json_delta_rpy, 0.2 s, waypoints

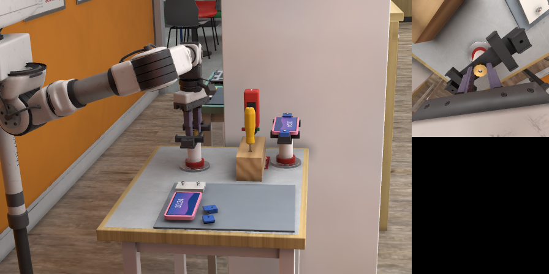R 614 307 115, 0 0 -100, -49 -87 0, 28. Base. Camera 859 -1476 665, -11 95 -30, 99 11 -3

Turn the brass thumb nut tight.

{"arm": {"position": {"x": 2.1, "y": -0.4, "z": 1.1}, "rotation": {"roll": 0.3, "pitch": -0.4, "yaw": -29.0}, "grip": 0.18}, "base": {"forward": -0.2, "left": 0.1, "turn_left": 0.0}}
